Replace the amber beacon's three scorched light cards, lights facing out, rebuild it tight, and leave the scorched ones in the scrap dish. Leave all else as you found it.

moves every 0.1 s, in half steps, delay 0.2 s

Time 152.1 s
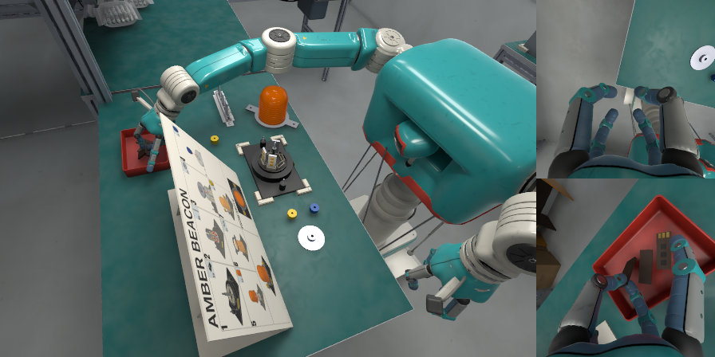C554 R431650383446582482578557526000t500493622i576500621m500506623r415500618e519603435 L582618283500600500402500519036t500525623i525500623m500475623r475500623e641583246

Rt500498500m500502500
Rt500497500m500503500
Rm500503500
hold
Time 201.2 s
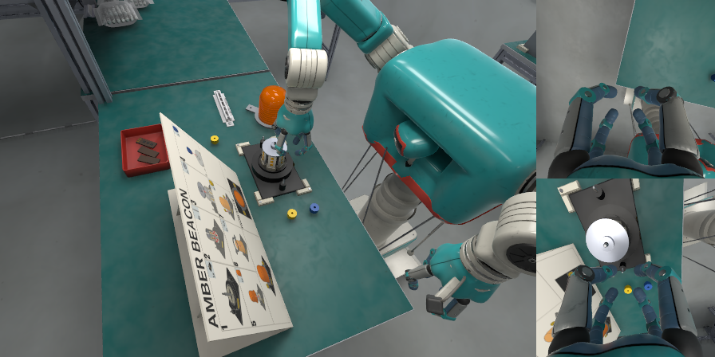C554 R529628366500600500585500448037t500475623i525500623m500525623r475500623e533558435 L582618283500600500402500519036t500525623i525500623m500475623r475500623e641583246

R550498442500410500500
R548500444500410500500
R542510448500410500500
R535530457500410500500
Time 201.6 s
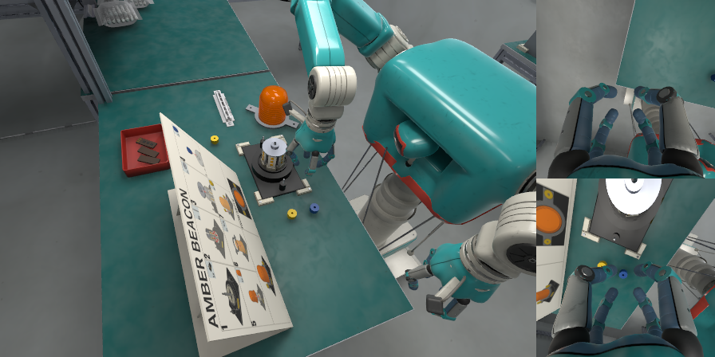C554 R540628353500600500599500512037t500475623i525500623m500525623r475500623e534561422 L582618283500600500402500519036t500525623i525500623m500475623r475500623e641583246

R527550469500412498500
R515568481500418498500
R508572492498430500500
R504558498498448500500
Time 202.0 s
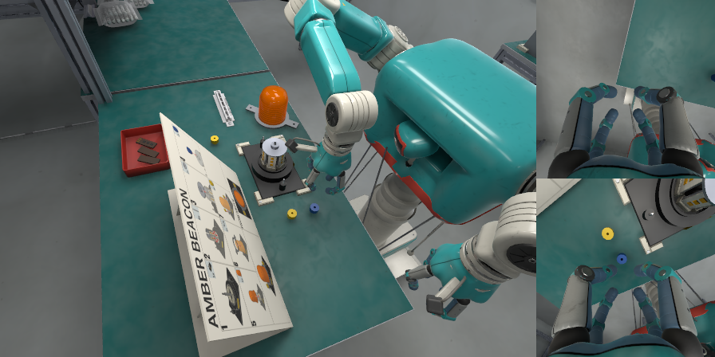C554 R546637344500600501571499571037t500475623i525500623m500525623r475500623e532571413 L582618283500600500402500519036t500525623i525500623m500475623r475500623e641583246

R502536502500468500500
R502516502500486500500
hold
hold
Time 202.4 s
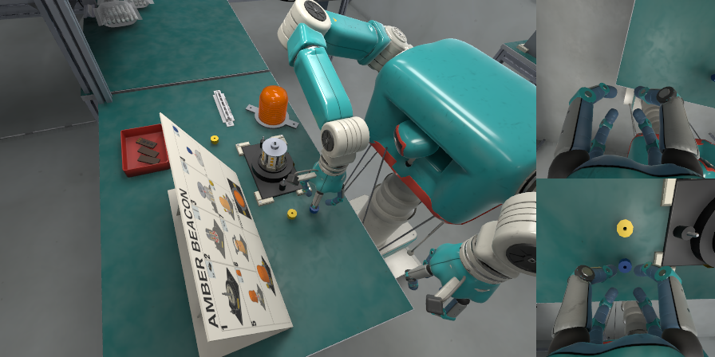C554 R547648344500600500543500590037t500475623i525500623m500525623r475500623e530577412 L582618283500600500402500519036t500525623i525500623m500475623r475500623e641583246

hold
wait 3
R502514500
R502532498
R502540498e500516490
